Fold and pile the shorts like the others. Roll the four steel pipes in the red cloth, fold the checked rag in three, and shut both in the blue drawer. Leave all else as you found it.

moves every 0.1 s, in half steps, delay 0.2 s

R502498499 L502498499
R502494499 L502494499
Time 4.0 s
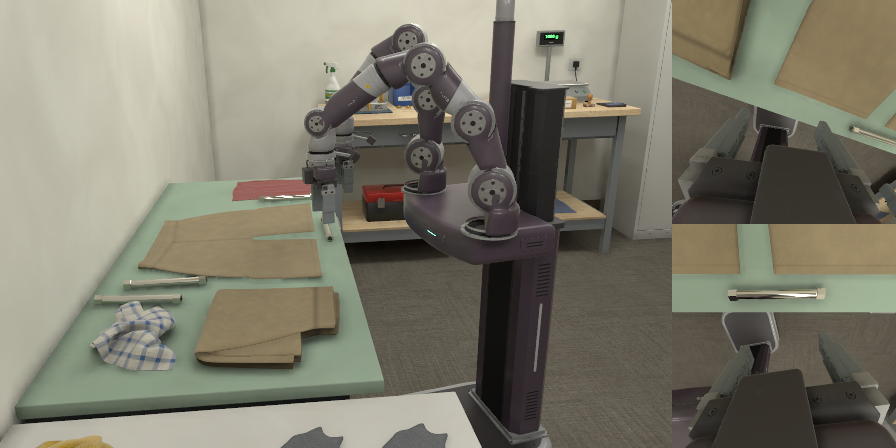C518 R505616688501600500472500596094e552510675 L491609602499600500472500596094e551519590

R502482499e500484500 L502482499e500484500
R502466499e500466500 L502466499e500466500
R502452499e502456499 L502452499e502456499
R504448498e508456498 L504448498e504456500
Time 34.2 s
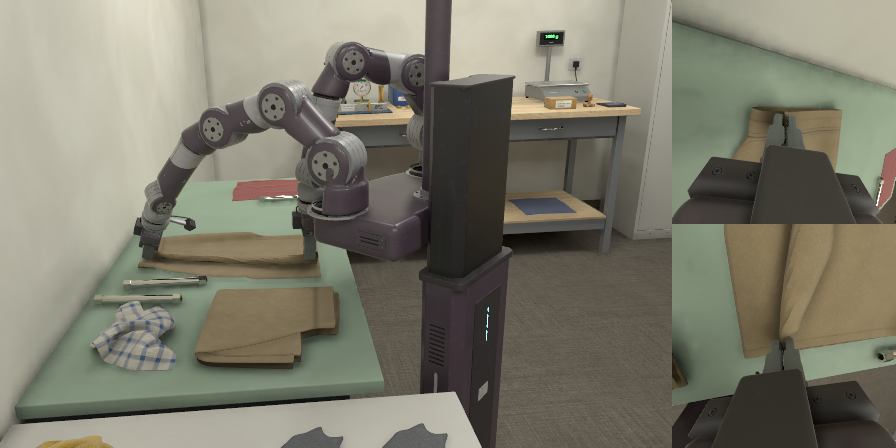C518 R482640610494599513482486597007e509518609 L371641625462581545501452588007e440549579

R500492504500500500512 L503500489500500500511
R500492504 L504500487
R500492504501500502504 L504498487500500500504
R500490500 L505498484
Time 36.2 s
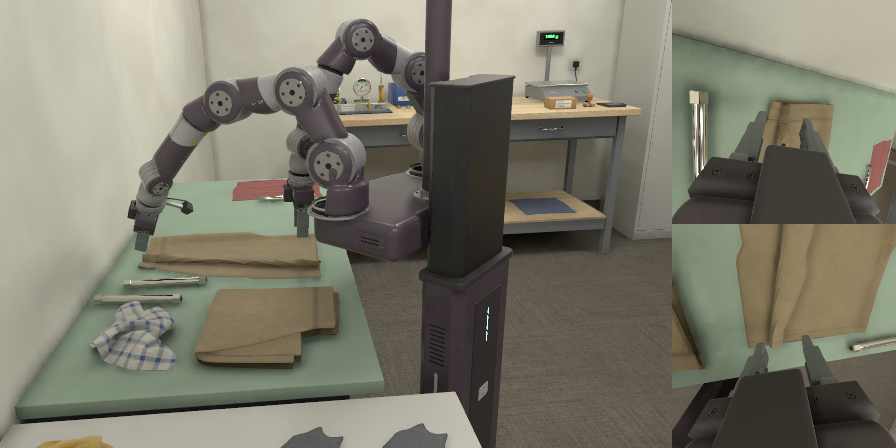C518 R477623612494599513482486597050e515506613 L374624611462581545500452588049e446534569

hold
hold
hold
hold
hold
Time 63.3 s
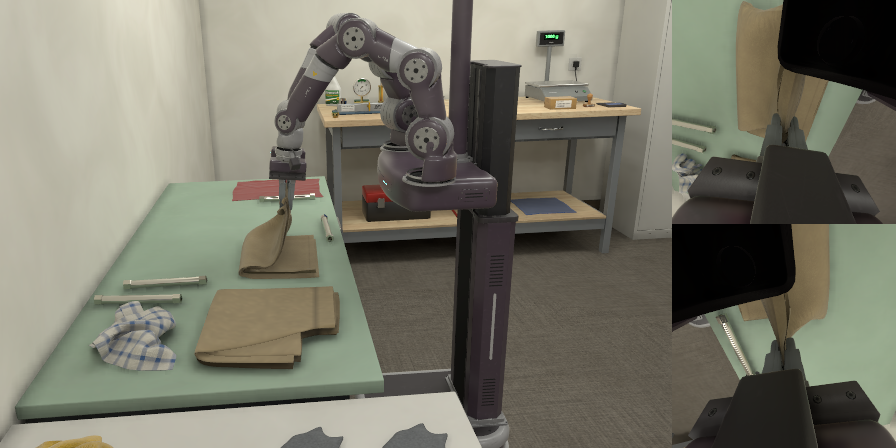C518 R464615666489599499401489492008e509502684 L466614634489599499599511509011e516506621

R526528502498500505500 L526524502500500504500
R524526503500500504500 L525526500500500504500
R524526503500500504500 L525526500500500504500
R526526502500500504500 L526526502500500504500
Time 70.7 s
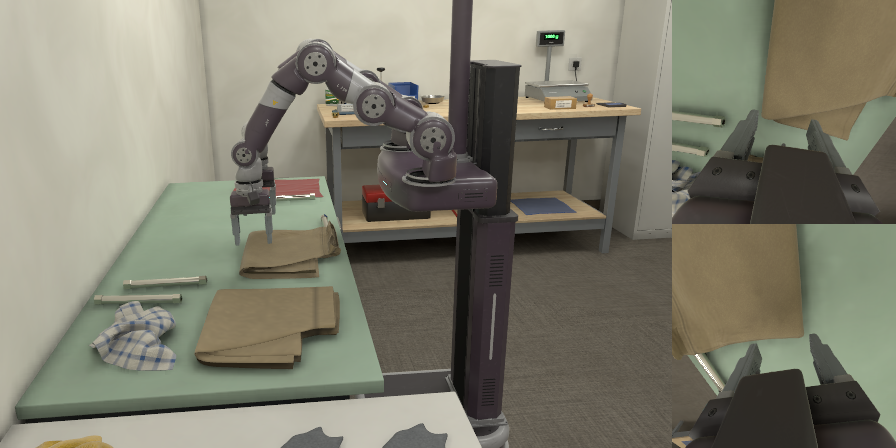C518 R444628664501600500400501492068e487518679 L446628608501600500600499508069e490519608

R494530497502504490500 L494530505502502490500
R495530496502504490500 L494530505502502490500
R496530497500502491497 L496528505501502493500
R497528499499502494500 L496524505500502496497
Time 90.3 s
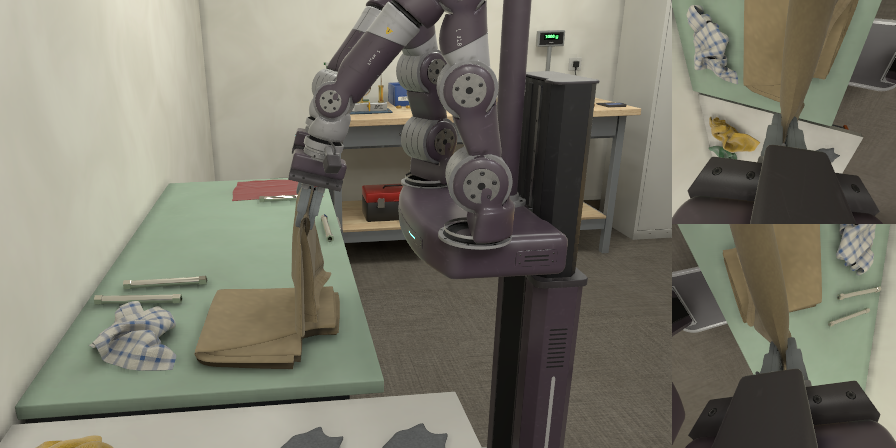C518 R484585564473596498404473496012e543484592 L486584511473596497596527504009e552483507

R503504501 L503504501
hold
hold
R503498501
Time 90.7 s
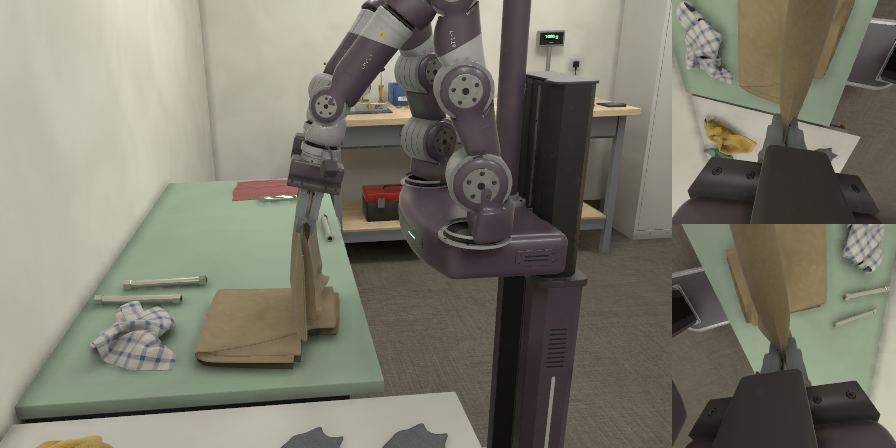C518 R484588564476597498403476496012e541484591 L486587511476597498597524504009e549483507

hold
L500498500
hold
hold
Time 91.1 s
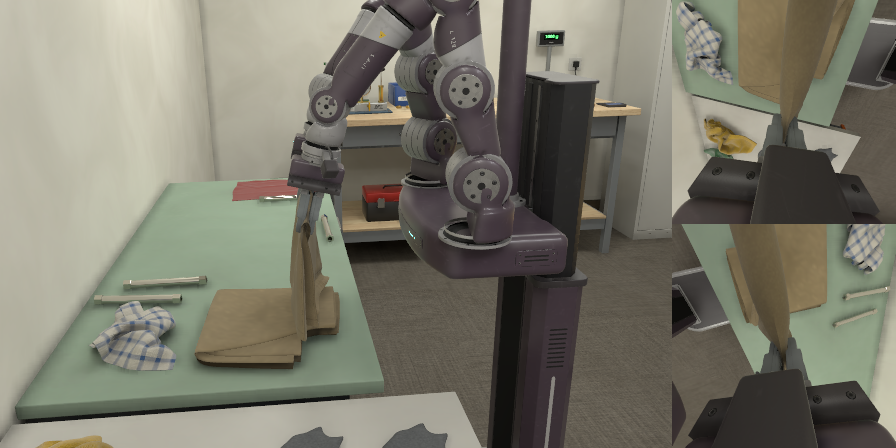C518 R484588564476597498403476496012e541484591 L486587511476597498597524504009e549483507

hold
hold
hold
hold
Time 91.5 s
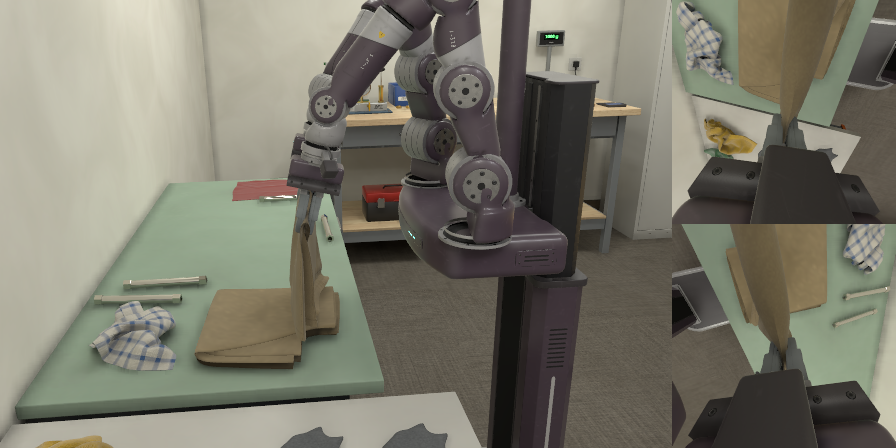C518 R484588564476597498403476496012e541484591 L485587511476597498597524504009e549483507

hold
hold
hold
hold
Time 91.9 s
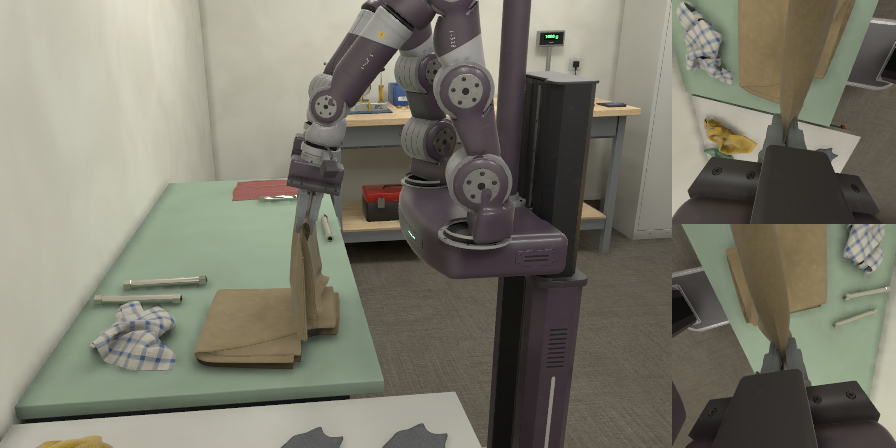C518 R484588564476597498403476496012e541484591 L485587511476597498597524504009e549483507

hold
hold
hold
hold
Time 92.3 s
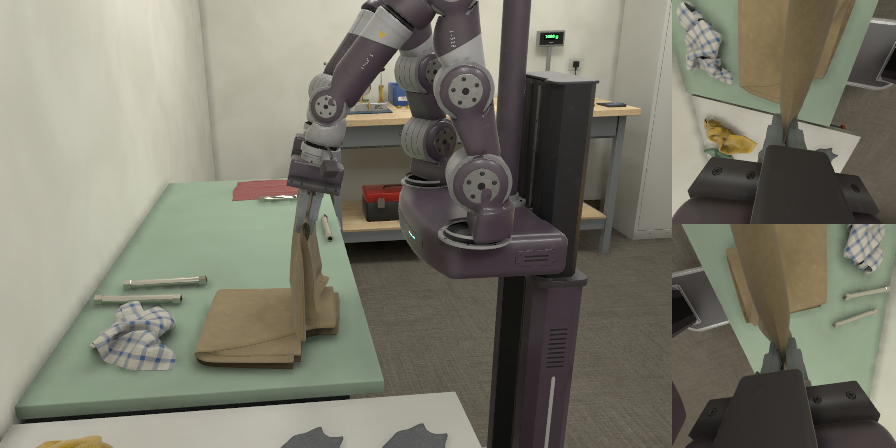C518 R484588564476597498403476496012e541484591 L485587511476597498597524504009e549483507

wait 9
R504502500 L506502499502500499500
R511506499499500498500 L510506497
R514510497501500497500 L513510495501502497500
R516514496500500496500 L515514494500502496500
R514516497500500496500 L515518494500500496500
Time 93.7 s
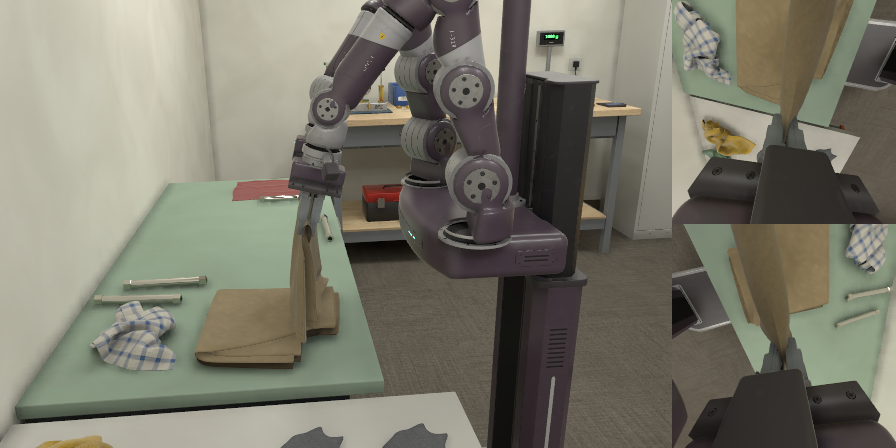C518 R485589563477597498403476496012e541484591 L486588510476597499597524504009e549484507

R511518499500500496500 L512518496500500496500
R506520499 L505518497
R498520501501500497500 L499518498501500497500
R491520500501500497500 L491518500500500496500
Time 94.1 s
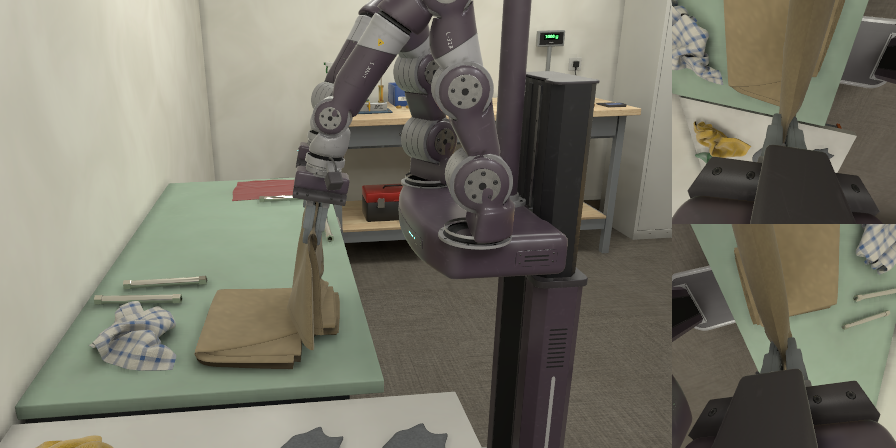C518 R487593563480598498402479496012e539485589 L489592509480598499598520504009e547484507

R486520498500500496500 L486520498
R481520499 L483522498499500498500
R479522499501500497500 L478522498501500497500
R478522500501500497500 L478522498500500496500
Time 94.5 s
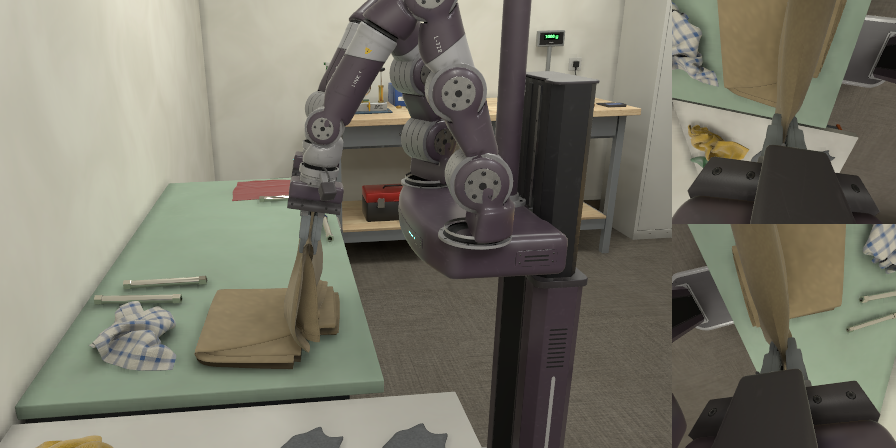C518 R485598562482598498402482496012e533487586 L486597509482598499598518504009e540486507

R478524500500500496500 L477522499
R478524500 L477522499501500497500
R478522498501500497500 L478522498501500497500
R479520499501502497500 L481522499500500496500
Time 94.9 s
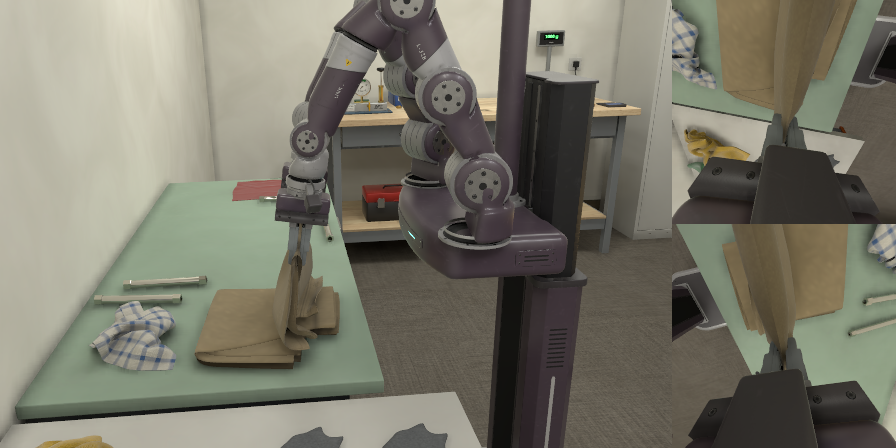C518 R480603562485599499401485495012e526490583 L481602509485599499599515504009e531489508

R479520499500500496500 L481520499
R479520499500500496500 L481520499500500496500
R479520499500500496500 L481522499500500496500
R479522499500500496500 L478522498500500496500
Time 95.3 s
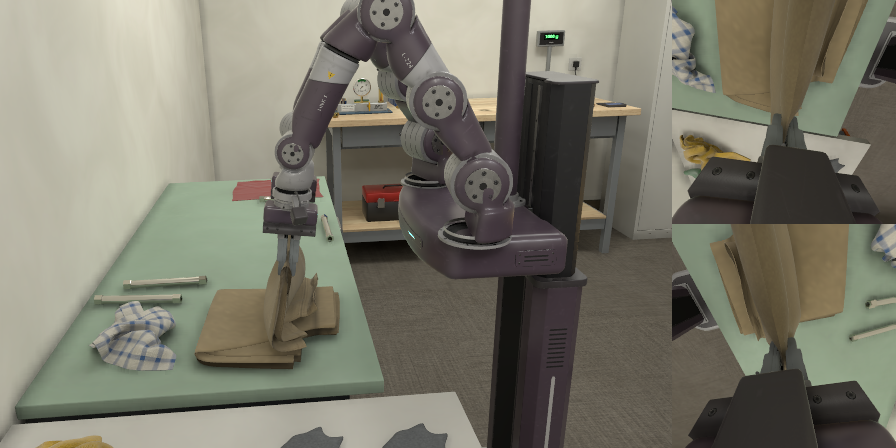C518 R475608561489599499401488495011e519494581 L476607508488599499599512504009e524493507

R479522499500500496500 L478520498500500496500
R477520499501500497500 L478520498500500496500
R477520499501500497500 L478520498501500497500
R479520499500500496500 L478520498501500497500
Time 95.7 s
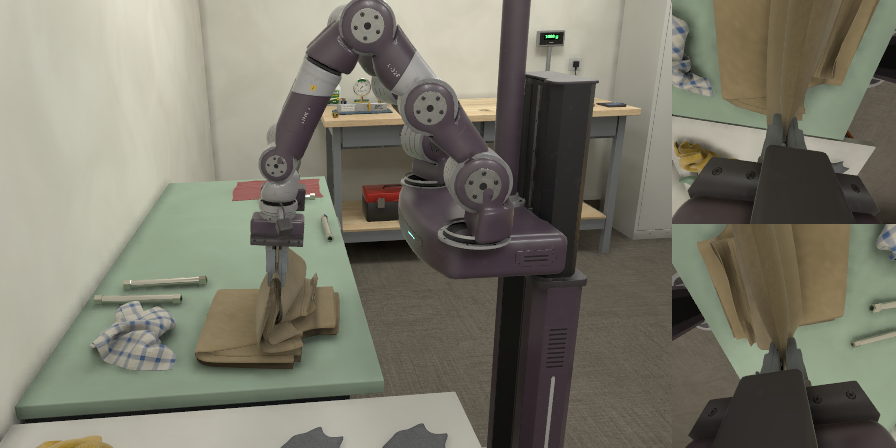C518 R469613561492600499400492496011e512499579 L471612508492600500600508504009e516498507

R479522499500500496500 L478522498500500496500
R477522499501500497500 L477522499
R477522499501500497500 L477522499499498498500
R477520499 L478520498501498497500
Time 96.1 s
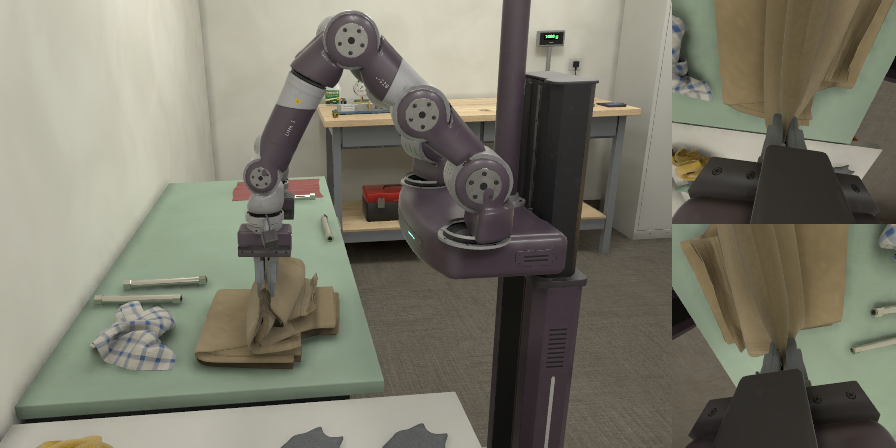C518 R464618561495600499400495495011e506504578 L466617508496600500600504504009e510503507

R477522499499500498500 L478522498501500497500
R477522499501500497500 L477522499
R477522499501500497500 L477522499499500498500
R478520500 L478520498
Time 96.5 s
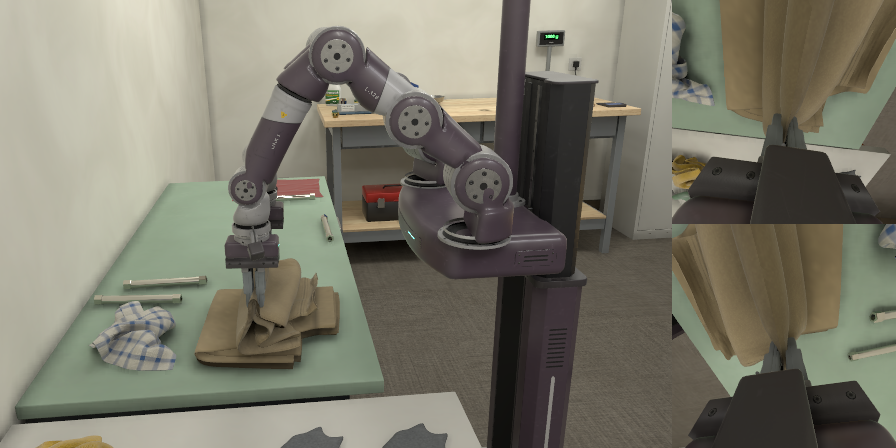C518 R459623560498600499400498496011e500510577 L460622507498600500600502504009e504509507

R479520499499500498500 L478520498499500498500
R481518499 L481520499501500497500
R482518500501500497500 L483518498
R484518499 L483516498
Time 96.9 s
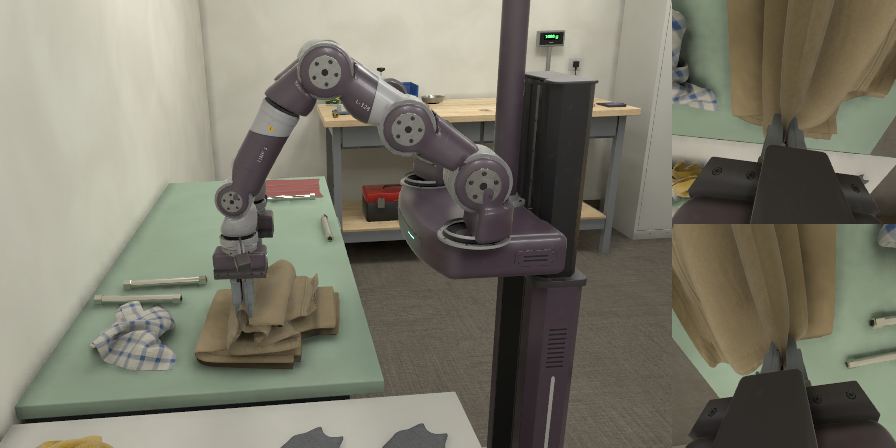C518 R454628560500600500400500495011e495516576 L455627507500600500600500504009e499515507

R484516499 L484516499499500498500
R484516499499500498500 L486516498
R487516500501500497500 L486516498501500497500
R486516498 L486516498
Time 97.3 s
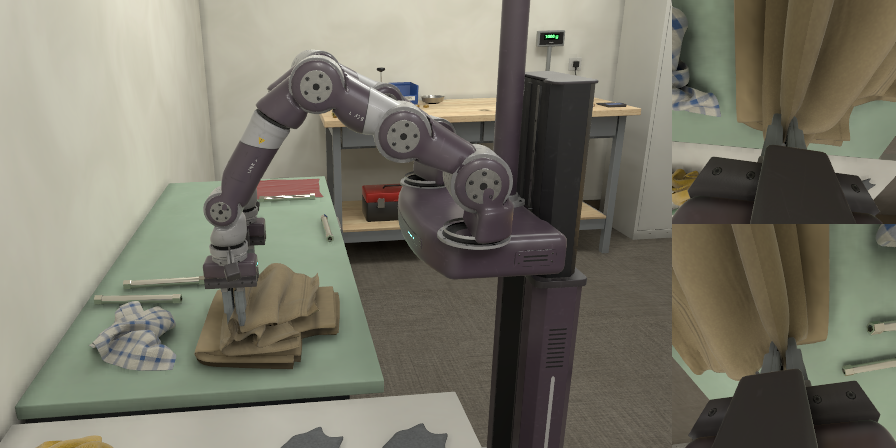C518 R449632560501600500400501495011e492521575 L451631507501600500600499504009e495520506

R486514498 L486516498499500498500
R488512499499502498500 L488512499
R491510500 L489510501500500500500
R494510501 L493508499
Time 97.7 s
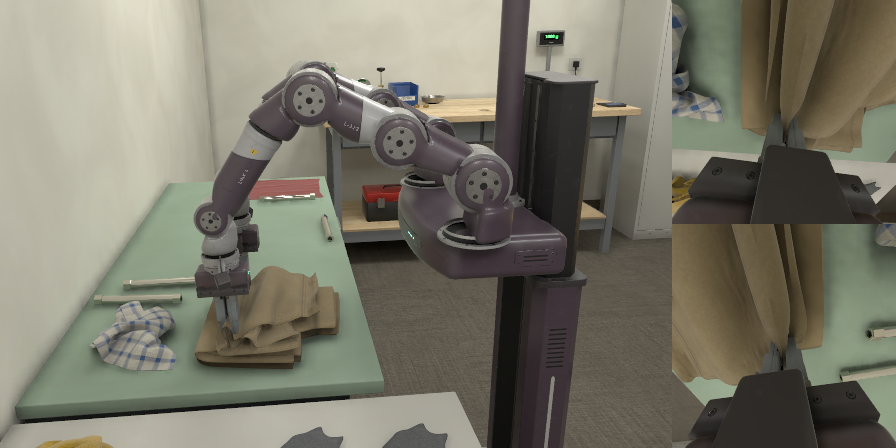C518 R446636559502600500400502495011e489526575 L447635506503600500600497504009e492526506

R496506502502500499500 L495506498500500500500
R496504502
R498504501
hold
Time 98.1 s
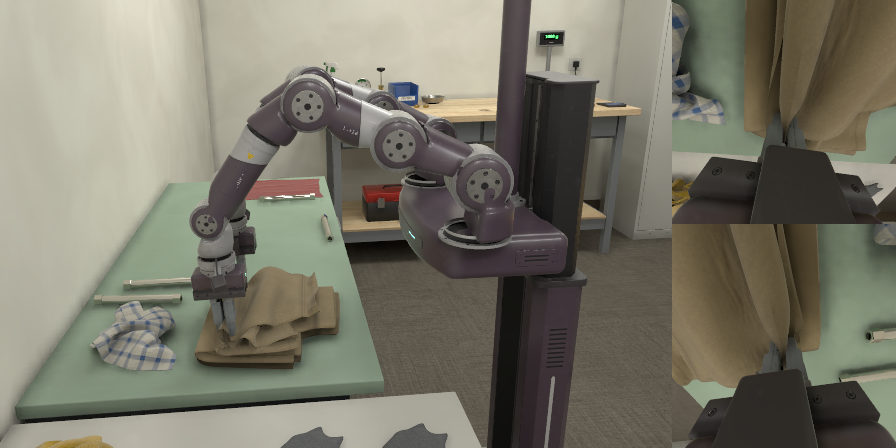C518 R445637559504600500400504496012e487529575 L446636506504600501600496504010e491528506

hold
R504498503 L502500499
R508492503 L506494499
R514482502 L513484500
R522472502499500503500 L521472501499500503500
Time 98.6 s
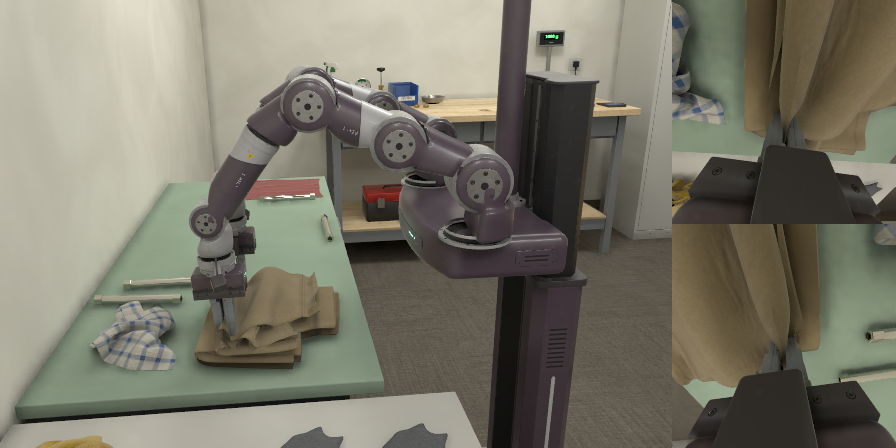C518 R445637559504600500400504496012e487529575 L446636506504600501600496504010e491528506

R530464502 L530462500
R533460503 L533458503
R535458502501500502500 L535456502501500502500
R535456502 L535456502499500503500
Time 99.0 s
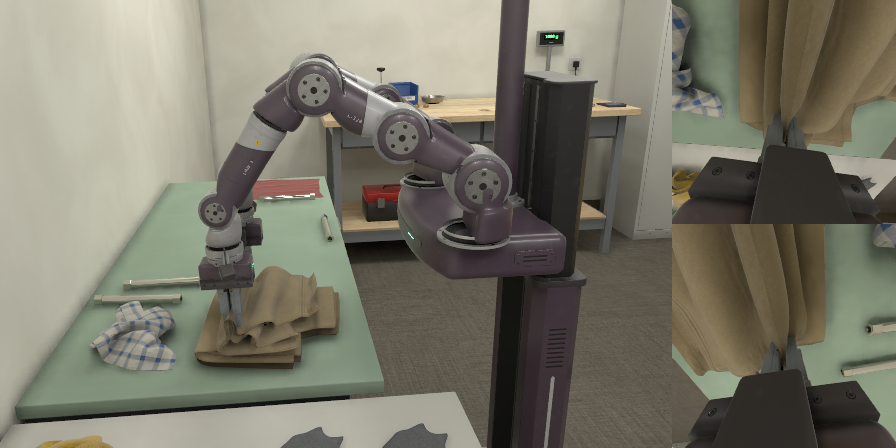C518 R449631559502600500400502496011e491522575 L451630506502600500600498504009e495522506

R533458503501500502500 L535458502
R533460503 L533460503
R534464505498500501500 L533462503501500502500
R534466505 L533466503
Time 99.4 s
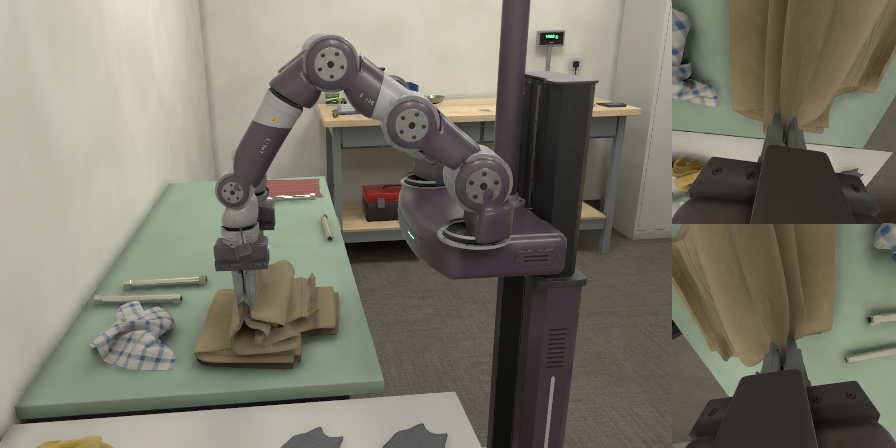C518 R456622560500600500400500496011e498513576 L458621507500600500600500504009e501512506

R536466504501500502500 L535466502498500501500
R536466504501500502500 L538466503498500501500
R536466504499500503500 L538466503499500503500
R537466506 L538466503
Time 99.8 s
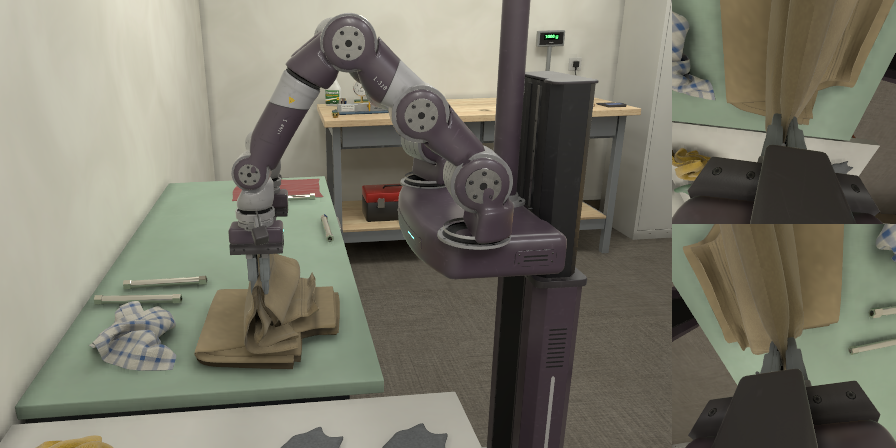C518 R464615560498600500400498496011e505505578 L465614507498600500600502504009e509504506

R539466505501500502500 L538466503501500502500
R538466503501500502500 L538466503
R536466504499500503500 L538466503499500503500
R536466504499500503500 L535466502
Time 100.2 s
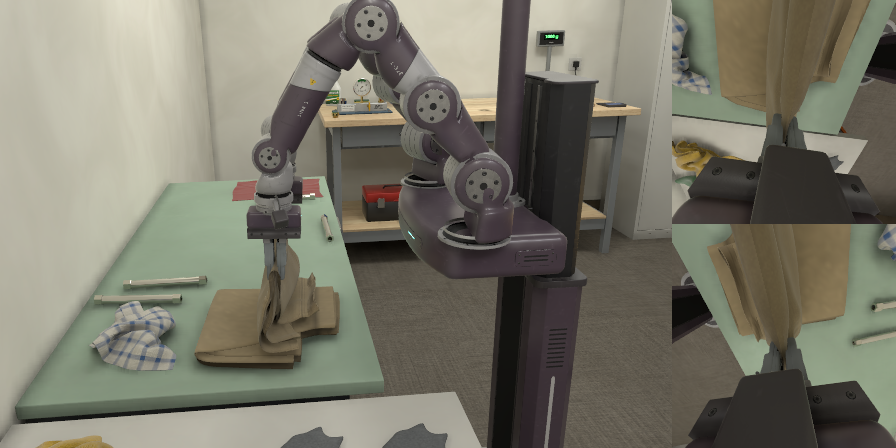C518 R471608561496600500400496496011e513498580 L473607508496600500600504504009e517497507

R536464504499500503500 L533464503499500503500
R536464504500500504500 L535462502499500503500
R536462504500500504500 L536460504500500504500
R536458504500500504500 L536458504498500505500
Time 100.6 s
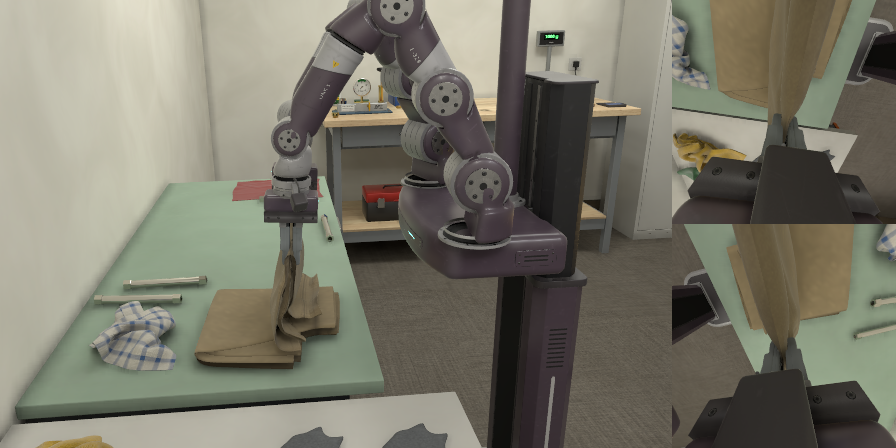C518 R479600561494600499400494496011e522492583 L480600508493600500600507504009e527491507

R536458504500500504500 L536458504498500505500
R534460505500500504500 L533458503498500505500
R532464506500500504500 L530462502500500504500
R531468504500500504500 L529468503500500504500
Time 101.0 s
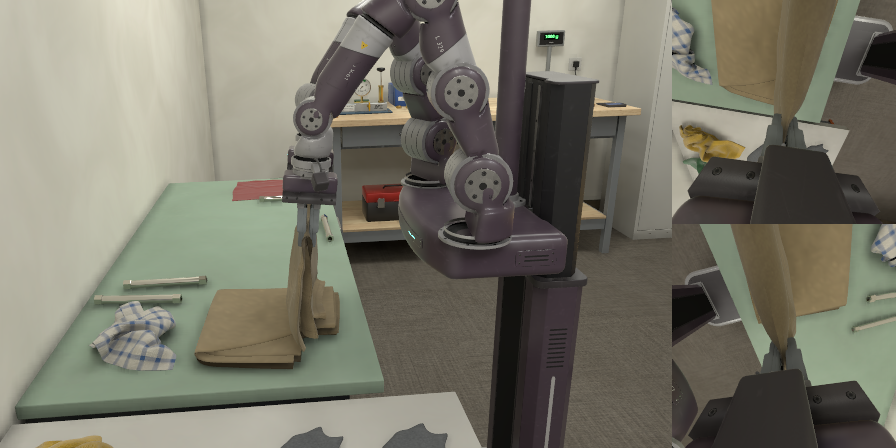C518 R486592562490599499401490496011e533487587 L488591509489599499599511504009e540486507

R526476502 L526478502
R522484504499500503500 L523486501
R520492503 L519492501500500500500
R519496501 L517496502
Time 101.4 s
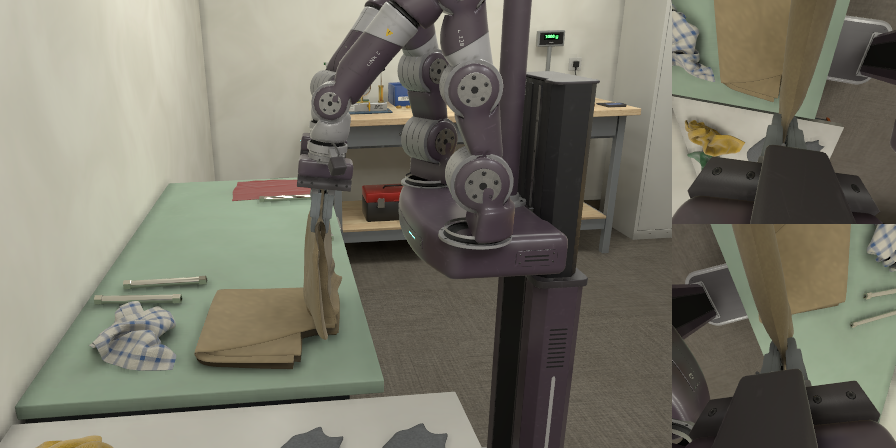C518 R492586562487599499401487496011e542484591 L493586509487599499599513504009e552483507

R516498501 L516498501
R514500502 L514498502
R511500503 L510498502e513504500
R508498503 L507498501e510504502
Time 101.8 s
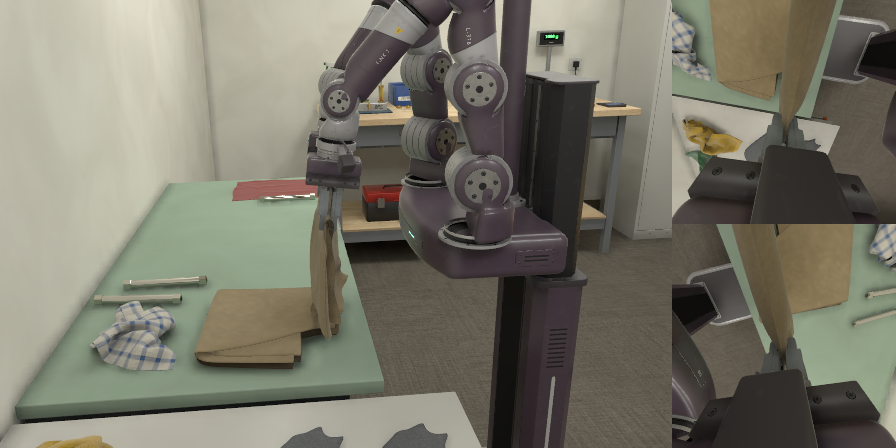C518 R495586562486599499401486496011e546483593 L497585509486599499599514504009e556483506

R504500500 L504500500e504502500
R503502501501500497500 L503502501e496500500
R501506502 L502508499499500498500e489502501
R498510501501500497500 L500510500500500496500e484502499
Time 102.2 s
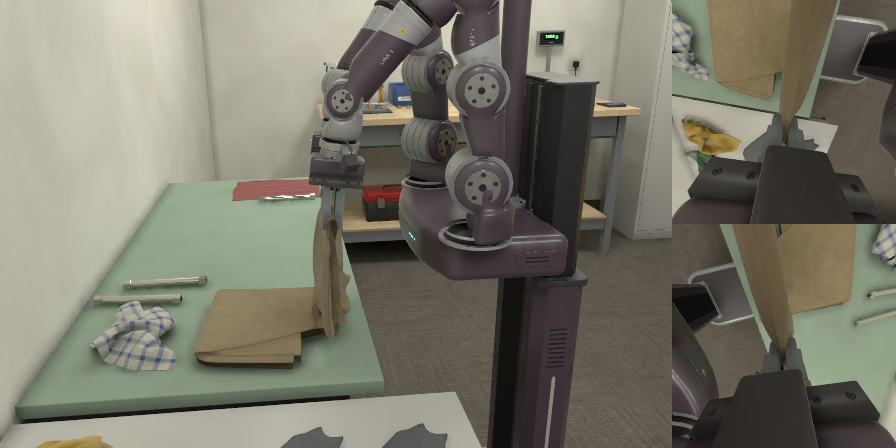C518 R497586563486599499401486496011e547484594 L498585510487599499599513504009e558483506

R500514500500500496500 L500512500e482502500
R501514502500500496500 L502514499500500496500e480502501
R501514502 L503514501e479502499
R501516502501500497500 L501514502501500497500e479504499
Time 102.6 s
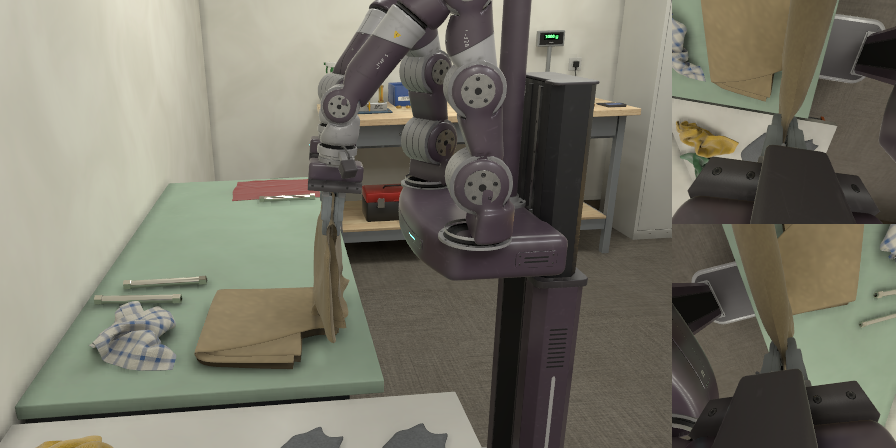C518 R496589563490599499401490496011e544484592 L498588509489599499599511504009e554483507

R498516501500500496500 L497516499501500497500e475506500
R493518499500500496500 L495518498500500496500
R488518499 L490518498500500496500
R487518500501500497500 L486518498
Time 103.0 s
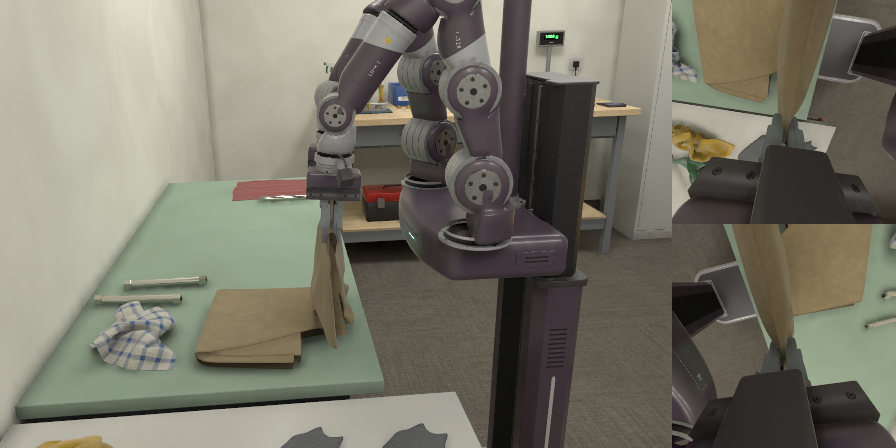C518 R496593563492600499400492496011e541485590 L497592509492600500600508504009e550484507

R489514501 L488514499499500498500
R491510500499500498500 L491508500
L497504499
L502500499500500500500
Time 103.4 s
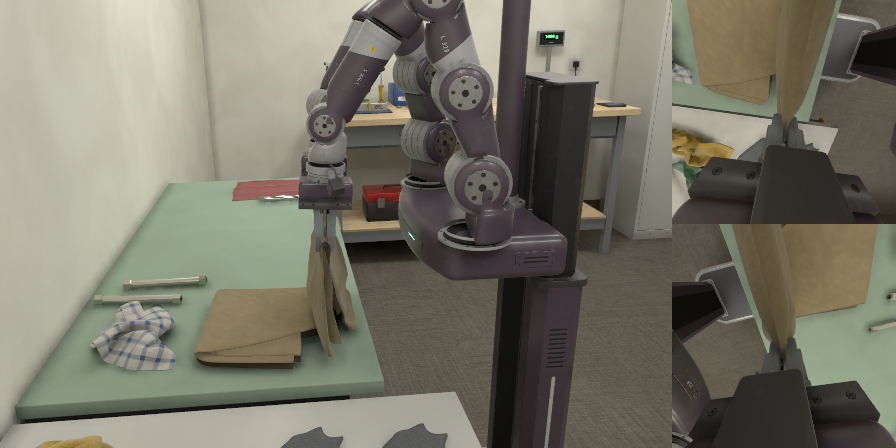C518 R493597562495600500400495496011e535487587 L494596509495600500600505504009e543486507

hold
L503498501
hold
hold
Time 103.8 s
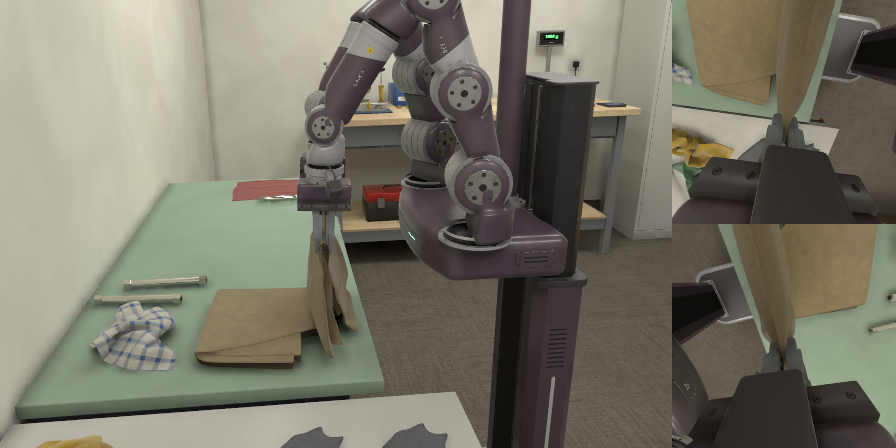C518 R493597562495600499400495496011e534487587 L494596509495600500600505504009e542486507

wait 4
R496500502 L497500499
R491504500 L491504500
R484508499 L484508499
R477512499502500499500 L477512499
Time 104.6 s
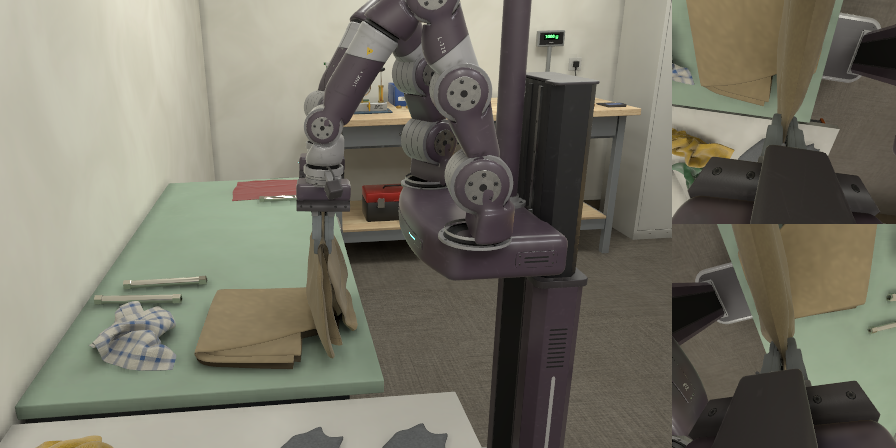C518 R492597562495600499400495496011e534487587 L494596509495600500600505504009e541486507

R472516499 L471516497501500497500
R470518498 L469518496
R468518499499500498500 L470516498
R470516498 L472516499
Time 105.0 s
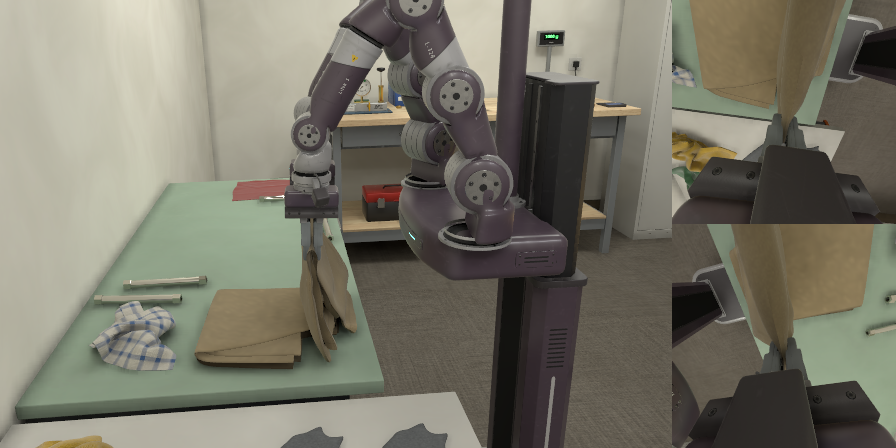C518 R487601562496600500400496496011e529490584 L488600509496600500600504504009e535488507

R472516499500500500500 L474516498500500500500
R472516499500500500500 L474516498499500498500
R472516499 L471516497499500498500
R472516499501500497500 L471516497
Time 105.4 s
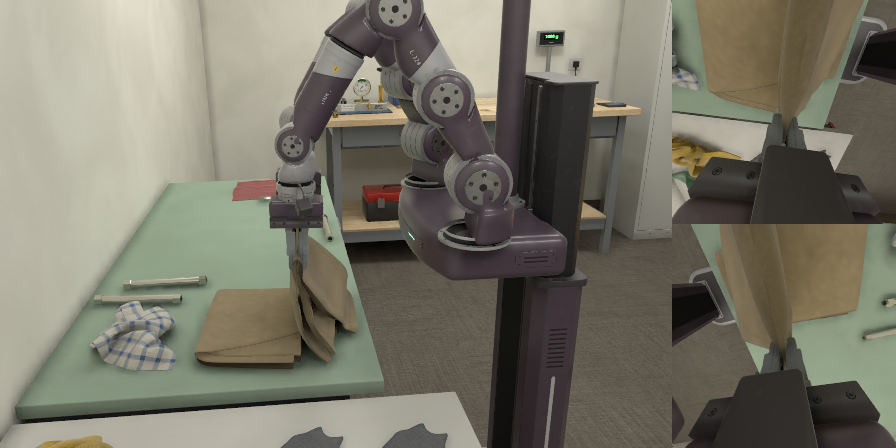C518 R480605561497600500400497496011e521493582 L481604508497600500600503504009e527492507

R472516499 L471518497501500497500
R472518499 L471518497
R472518499500500500500 L472518499
R472518499499500498500 L472518499500500500500
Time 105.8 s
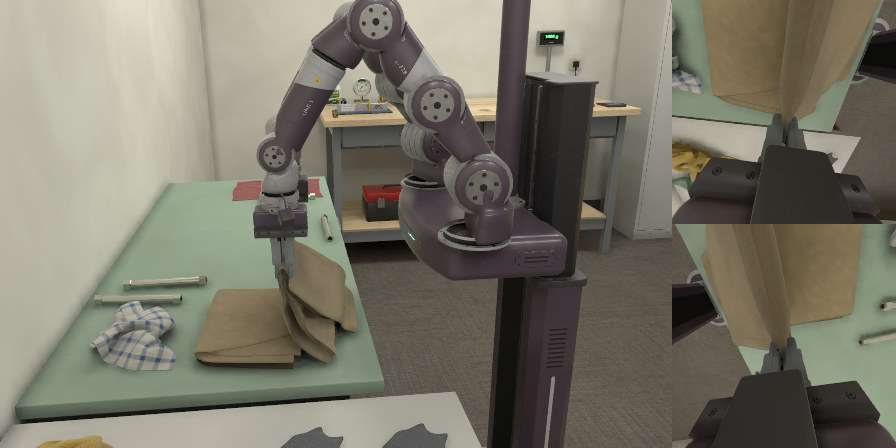C518 R473609561499600500400499496011e515497580 L475608508500600500600500504009e519496507

R472518499 L474518498
R472520499500500500500 L474520498499500498500
R474520498 L474520498
R474520498500500500500 L474520498500500500500
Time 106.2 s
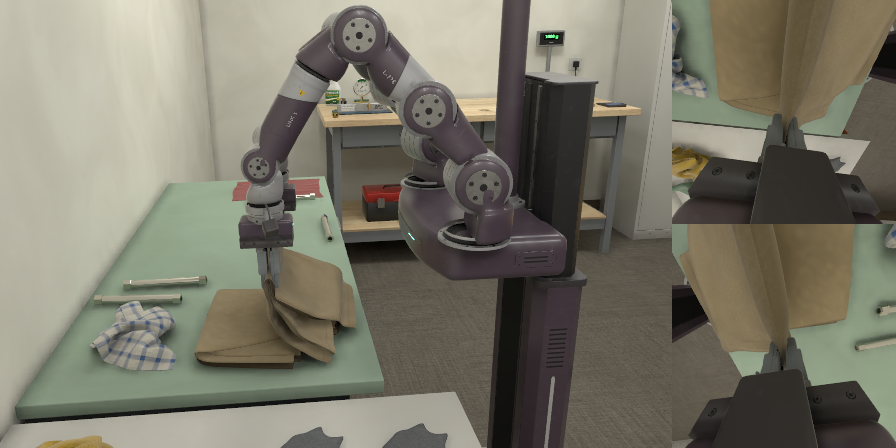C518 R467613560500600500400500496011e508502579 L468612507500600500600500504009e513501507

R475520500 L474520498
R475520500500500500500 L474520498500500500500
R475518500 L475518500
R475518500500500500500 L477520499500500500500
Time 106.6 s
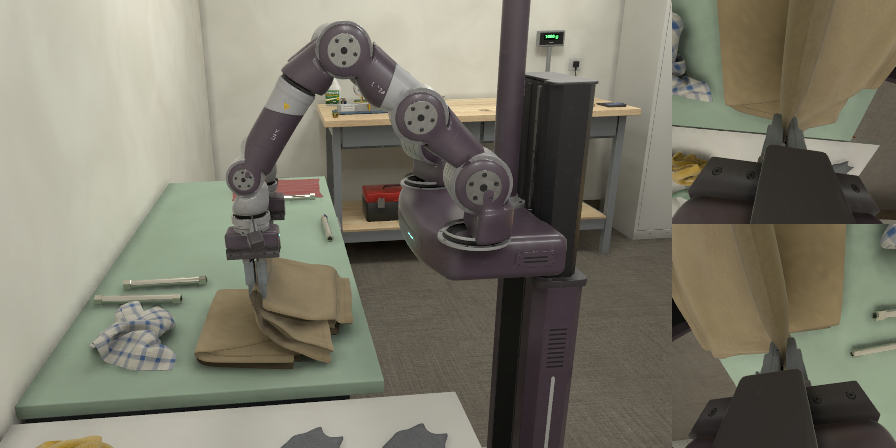C518 R461618560501600500400501496011e503508577 L462617507501600500600499504009e507507506

R477520499 L478520498
R478520498499500498500 L478518498500500500500
R479518499 L478518498
R479518499500500500500 L481518499
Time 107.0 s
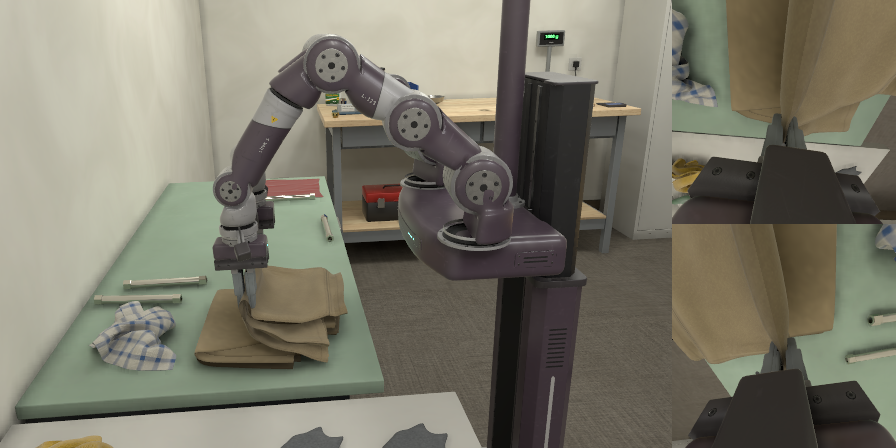C518 R455623559502600500400502496011e498513577 L457622506502600500600498504009e502512506

R482518500 L481518499500500500500
R484518499502500499500 L481516499
R484516499 L484516499499500498500
R486516498 L488516499
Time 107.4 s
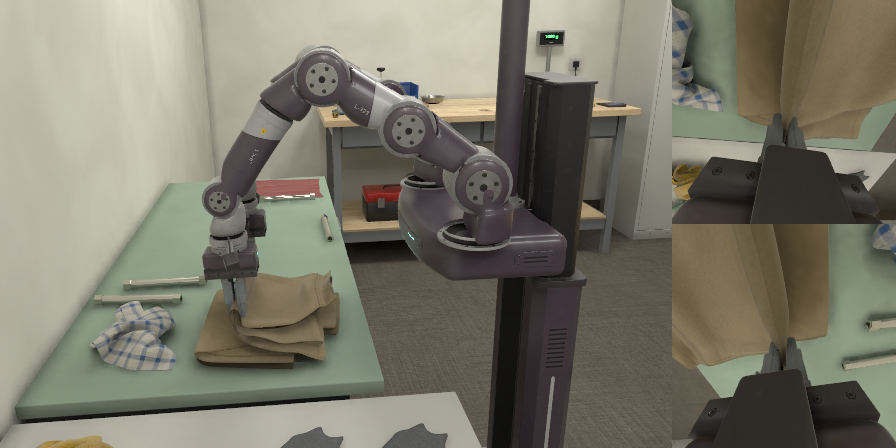C518 R450627559503600500400503496011e494518576 L452626506503600501600497504009e498517506

R488514499500500500500 L488516499500500500500
R489514501499500498500 L488516499
R489516501 L488516499502500499500
R488516499 L490516498
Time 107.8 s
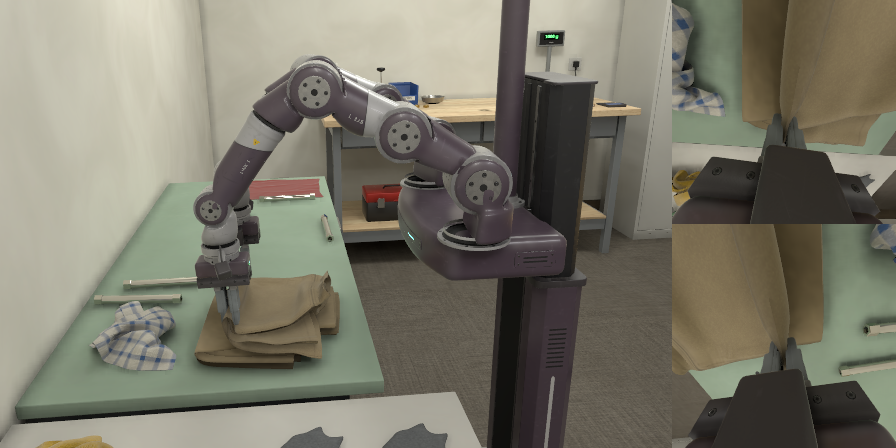C518 R447631559504600501400504495011e491523575 L449630506504600500600496504009e495522506

R491514500500500500500 L492514497499500498500
R493512499 L493512499
R496508500 L496508500
R498504501500500500500 L498504501
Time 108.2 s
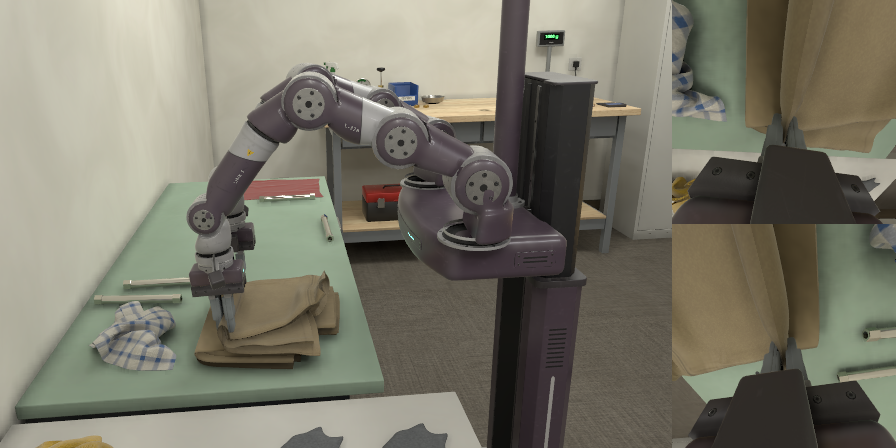C518 R445635559505600500400505495011e488528575 L446634506505600501600495504009e492527505

L500500500
R501500502 L500500500
hold
hold
hold
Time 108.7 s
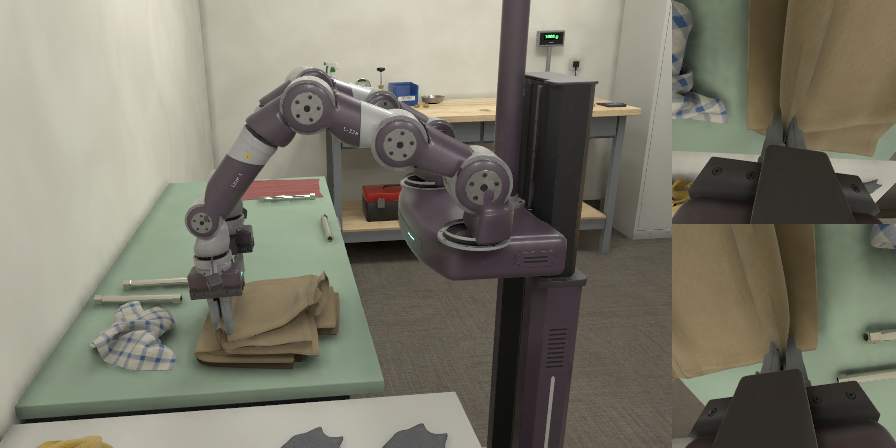C518 R444636559505600500400505495011e488529575 L445635506505600501600495504009e491529506

R500500500
L500500500
R498502501 L497502499
R496502500 L496502500
R494502501 L496502500
R494502501 L493502499
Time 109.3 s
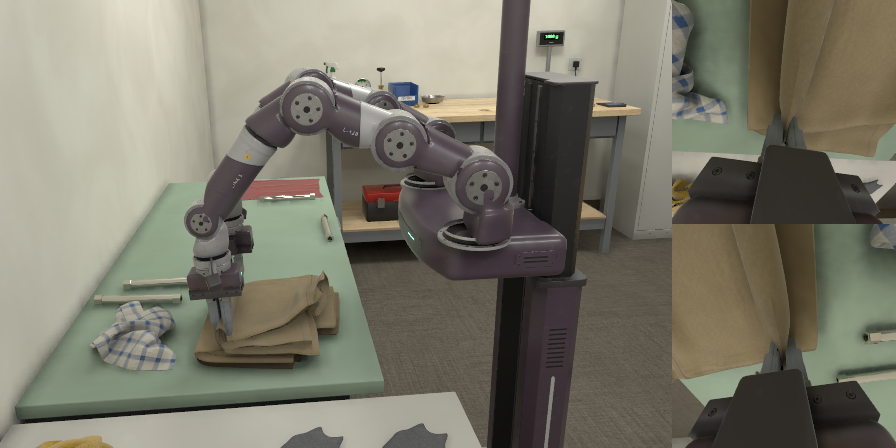C518 R444636559505600500400505495011e487530575 L445635506505600501600495504010e491529506

R493502499 L493502499
R491502500500500500510 L491502500500500500510
R489502501500500500504 L488502499500500500506
R488500499500500500509 L487502498501500502511
